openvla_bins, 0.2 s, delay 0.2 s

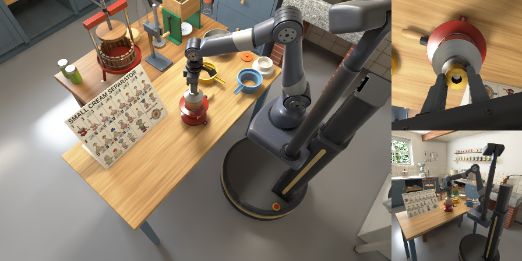R -9 -197 1199, -2 51 86, -16 85 -51, 31. Base. Camera 1155, 1 -51 -86

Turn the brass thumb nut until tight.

128 128 128 126 172 200 47 128 128 128
